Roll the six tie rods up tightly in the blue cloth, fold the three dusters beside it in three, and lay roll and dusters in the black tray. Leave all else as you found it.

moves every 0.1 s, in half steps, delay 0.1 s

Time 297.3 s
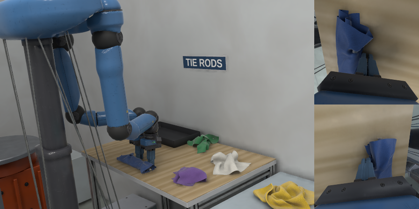C512 R481670675492599494421490440002e456601605 L465670700491599493579511560007e392601689

R524466495506500492500 L508480497506500492500
R530464487506500492500 L506482492506500492508
R534468482505500494500 L508486488506500492500
R537472481507500494510 L510490487505500494500
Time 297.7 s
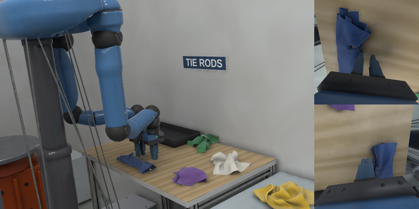C512 R486662674498600498420497440002e455601602 L466666699498600498580503560020e389601688

R538480479514500504500 L512492488
R538488478520500513521 L511496485501500498504
R541492477525500518500 L510500483
R540496474526500520524 L510502483
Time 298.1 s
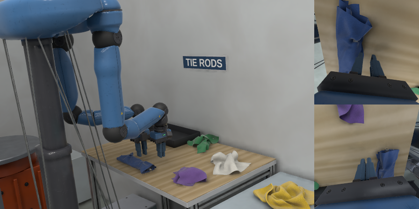C512 R495658669492599511420500440013e452601599 L469665696500600500580500560024e389601688

R536496474523500517500 L510502483
R531496479518500513500 L510502483500500500504
R518500488512500508500 L512502483
L510502487
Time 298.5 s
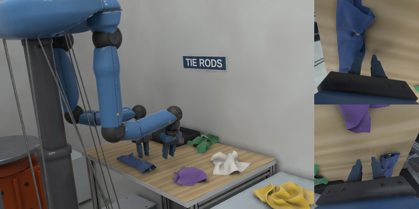C512 R503658664480594527420500440030e451601600 L471666692500600500580500560028e391601688

L506500492
hold
hold
hold
L498508499
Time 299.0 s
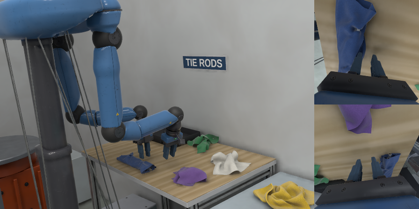C512 R503658664480594527420500440030e451601600 L472666690500600500580500560028e392601688

L498514499
L498516499
L500514500
L500514500
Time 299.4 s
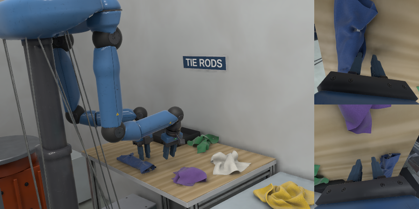C512 R503658664480594527420500440030e451601600 L472668690500600500580500560028e392601688

L500512500
L500512500
L500510500
L498506499
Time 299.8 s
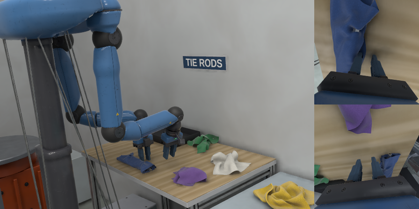C512 R503658664480594527420500440030e451601600 L472671690500600500580500560028e393601688

L498506499500500500495
L496506498
L495504498500500500494
L496504498500500500495
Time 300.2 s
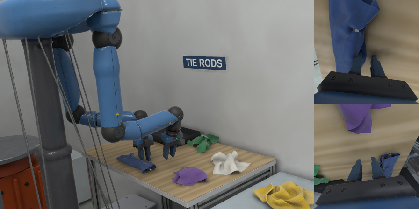C512 R503658664480594527420500440030e451601600 L472672690500600500580500560024e393601688

L496506498500500500494
L495504498500500500495
L495504498502500501494
L495504498502500501496
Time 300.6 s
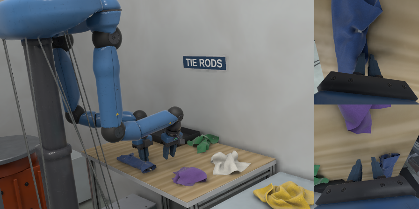C512 R503658664480594527420500440030e451601600 L471672689500600499580500560014e392601688

L496504498500500500497
L495504496
L495504496501502498497
L495504498
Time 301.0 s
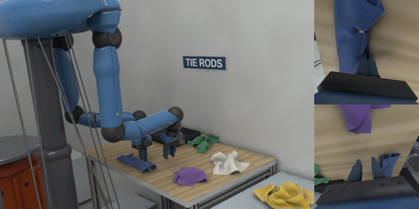C512 R503658664480594527420500440030e451601600 L470672689500600499580500560005e391601688

L496504498500500500500
hold
hold
hold
hold
